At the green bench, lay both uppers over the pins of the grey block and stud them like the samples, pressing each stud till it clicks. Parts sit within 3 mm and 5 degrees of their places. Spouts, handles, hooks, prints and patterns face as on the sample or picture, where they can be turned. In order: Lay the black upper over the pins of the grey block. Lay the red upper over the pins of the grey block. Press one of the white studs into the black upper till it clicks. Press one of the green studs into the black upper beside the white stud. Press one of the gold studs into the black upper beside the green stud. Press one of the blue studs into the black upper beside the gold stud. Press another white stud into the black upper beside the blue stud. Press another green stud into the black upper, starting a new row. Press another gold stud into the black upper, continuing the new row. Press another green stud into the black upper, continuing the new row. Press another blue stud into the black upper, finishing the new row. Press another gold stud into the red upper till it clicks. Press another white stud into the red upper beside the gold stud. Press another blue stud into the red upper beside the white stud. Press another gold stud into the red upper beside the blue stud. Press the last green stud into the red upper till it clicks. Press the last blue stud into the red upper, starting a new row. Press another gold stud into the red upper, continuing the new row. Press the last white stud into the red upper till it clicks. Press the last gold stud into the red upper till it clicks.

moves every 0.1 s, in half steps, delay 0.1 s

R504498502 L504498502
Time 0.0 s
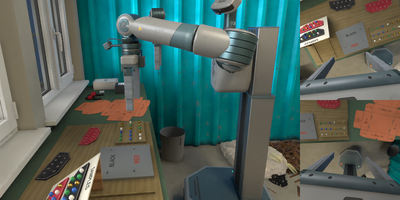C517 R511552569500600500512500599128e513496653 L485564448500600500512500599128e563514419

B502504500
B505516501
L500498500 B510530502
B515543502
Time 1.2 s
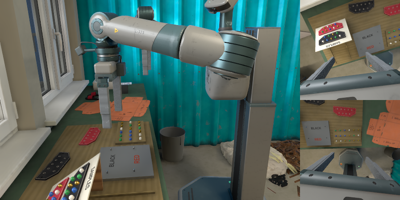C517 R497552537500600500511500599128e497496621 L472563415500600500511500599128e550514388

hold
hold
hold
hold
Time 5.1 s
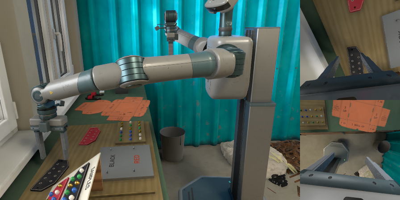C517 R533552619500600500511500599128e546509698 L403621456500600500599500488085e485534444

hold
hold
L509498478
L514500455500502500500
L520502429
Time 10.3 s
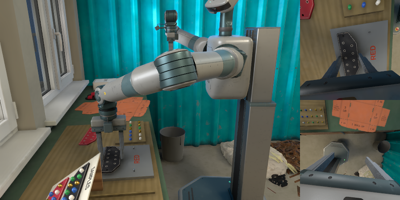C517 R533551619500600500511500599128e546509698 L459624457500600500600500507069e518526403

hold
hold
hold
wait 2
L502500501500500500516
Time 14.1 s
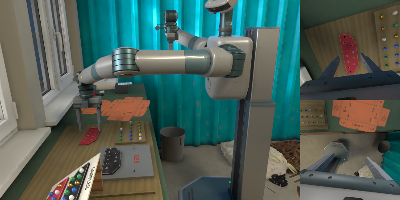C517 R533552619500600500511500599128e546509698 L423622522500600500600500496085e479528463

hold
L502514496
L503528495
L503538495
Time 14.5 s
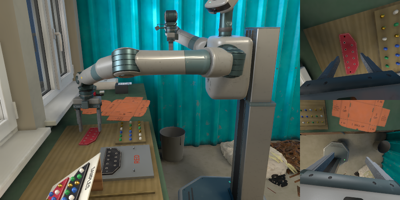C517 R533552619500600500511500599128e546509698 L423623521500600500600500496085e479529463

L502534496
L503524499
hold
hold
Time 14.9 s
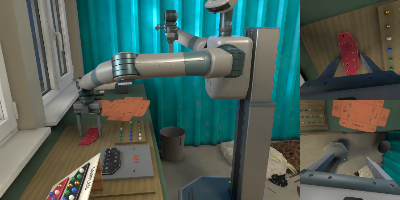C517 R533552619500600500511500599128e546509698 L423629521500600500600500496085e479533463

L501500498
L501500498500500500477
hold
hold
hold
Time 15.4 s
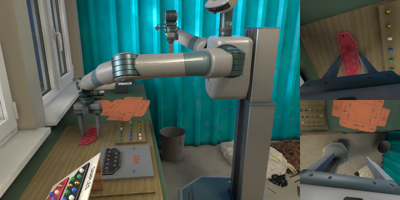C517 R533552619500600500511500599128e546509698 L423629521500600500600500496068e479533463

L504492497
L504468496
L509442487502500501504e505466482
L528432463502498501500e515450452
L550440433500496500500e526454421
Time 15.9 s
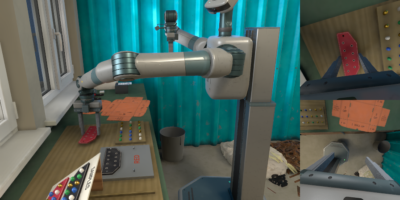C517 R533552619500600500511500599128e546509698 L423624520500600500600500496069e480528459

L568462405e540464395
L577480391501494498500
L584494383501494498500
L585498381501494498500
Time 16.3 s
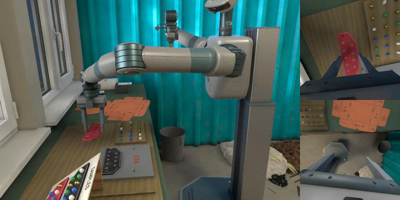C517 R533552619500600500511500599128e546509698 L434618505499600500600501498069e488523440

L585500381498494499500e568496389
L586498382499494497500e575494392
L586500384499494497500e583494394
L586498384501494498500
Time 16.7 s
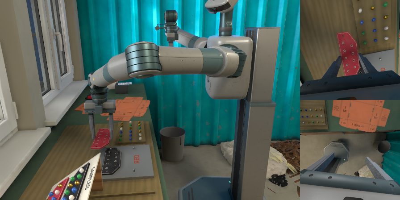C517 R533552619500600500511500599128e546509698 L446618487499600500600501502069e498522424

L584500383500492500500
L582500387
L572506402498496499500
L557510423
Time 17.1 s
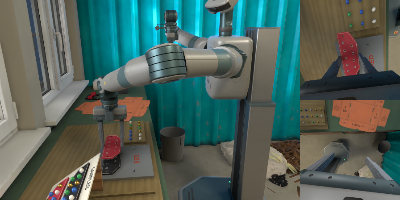C517 R533552619500600500511500599128e546509698 L460618468499600501600501506069e514523406

L534510455499498497500
L515506479
L505504494
hold
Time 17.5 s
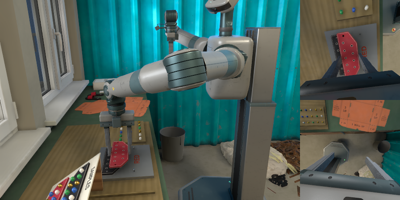C517 R533551619500600500511500599128e546510698 L467620458500600500600500507069e524526399

hold
L502498501
hold
hold
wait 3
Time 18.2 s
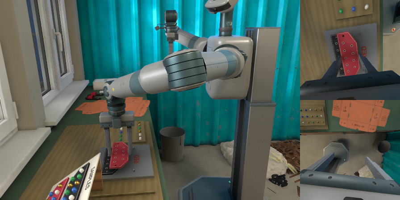C517 R533552619500600500511500599128e546509698 L467620457500600500600500507069e524526399

L501498503
hold
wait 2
L525500504
L549502505e521498486
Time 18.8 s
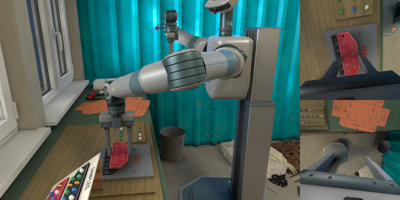C517 R533552619500600500511500599128e546509698 L467620458500600500600500507069e523526399

L573504506
L581504508
L573510506500500500500
L556514504
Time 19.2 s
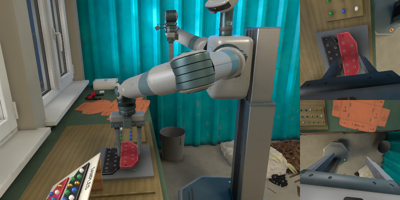C517 R533552619500600500511500599128e546509698 L479621459499600500600500507069e528526396

L532516503
L515514501
L506512501
L504512502
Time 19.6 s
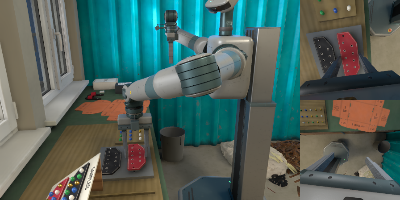C517 R533552619500600500511500599128e546509698 L484624459500600500600500507069e531528394

L504514502
L503516504
L503516504
L501512503
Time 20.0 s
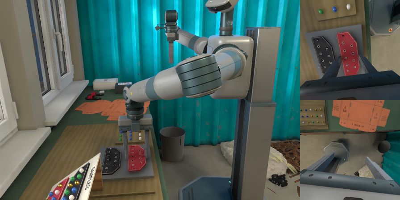C517 R534552619500600500510500599128e546509698 L484626459499600500600501507069e531529394

hold
hold
L502498501500500500500
hold
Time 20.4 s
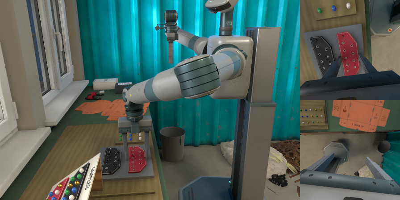C517 R533552619500600500511500599128e546509698 L484626459500600500600500507069e531529394

hold
hold
L502498501
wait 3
L502498501500500500516
hold
hold
L501484503
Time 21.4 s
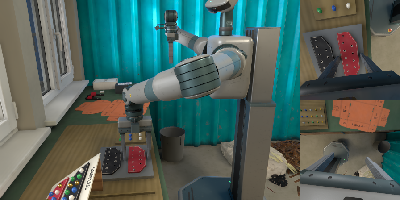C517 R533552619500600500511500599128e546509698 L484626459501600500600499507085e531529394

L502460510499498502460
L503448526499480502460
L503450547499452502460
L504466563500430500480
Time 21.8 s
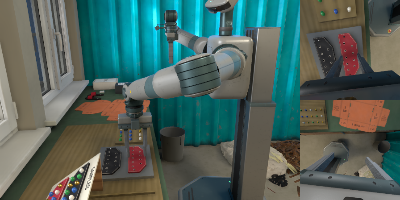C517 R533552619500600500511500599128e546509698 L484622460500600500600500510044e531528394

L503480573500418500500e443482536
L505492579500414500500e435484543
L505496579502414501500e435486548
L507498580502414501500
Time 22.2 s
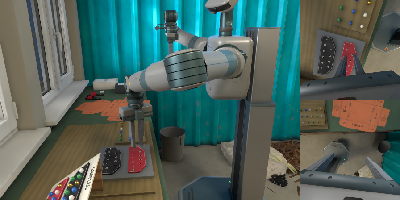C517 R533552619500600500511500599128e546509698 L484618473499600499583501556024e520524402

L508498578502414501500
L507500580501414498500
L505498579501414498500
L505500579502414501500e438496565
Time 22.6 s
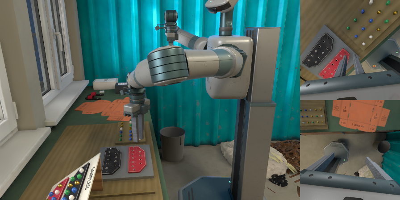C517 R533552619500600500511500599128e546509698 L485618485499600500551501586024e512524408

L506502577502414501500
L506510572502428501500
L505520565502450501500
L505524547
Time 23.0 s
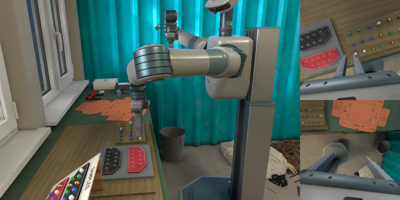C517 R533552619500600500511500599128e546509698 L486619499499600500501500600024e500524421

L503518526500490500500
L502510510
hold
hold
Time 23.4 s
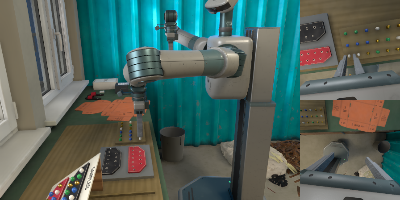C517 R533552619500600500511500599128e546509698 L486622504500600499493501600024e497526425

hold
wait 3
L502498496
hold
hold
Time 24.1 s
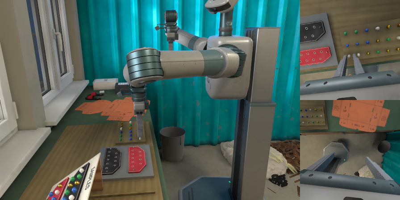C517 R533552619500600500511500599128e546509698 L486622504500600500493500600024e497526425

hold
L503500499
L502502496
L504506493
L501510494
L502514496
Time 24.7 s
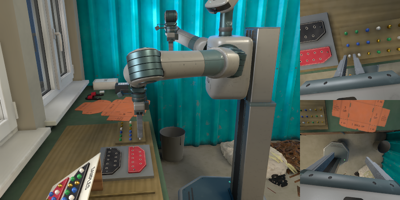C517 R533552619500600500511500599128e546509698 L486622503500600500493500600024e497527424

L501516498
L503516499
L503512499
hold
